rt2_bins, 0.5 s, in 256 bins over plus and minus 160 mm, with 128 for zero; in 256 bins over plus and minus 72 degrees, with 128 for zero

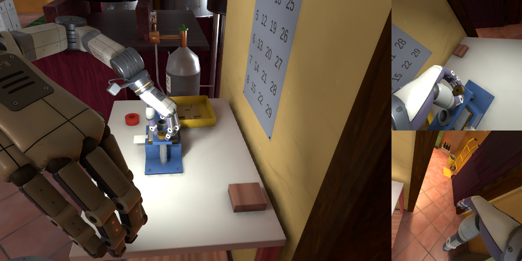R 623 -35 399, 0 0 -100, 100 0 0, 96, tips 15 -12 123, 21 106 124, 4 106 125, -13 107 122, -28 104 102. L 446 435 126, -1 1 -100, -100 -5 1, 23, tips 16 -28 124, 23 -66 125, 5 -65 125, -10 -42 56, -22 -41 51. Base. Camera 785 -161 598, -30 77 -56, 92 38 3

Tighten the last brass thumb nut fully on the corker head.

0 128 128 128 128 128 128 0 128 128 128 128 128 128 128 128 128 128 128 128 128 128 128 128 128 128 128 127 49 234 127 131 129 129 126 129 129 126 129 128 126 127 128 128 128 128 128 128
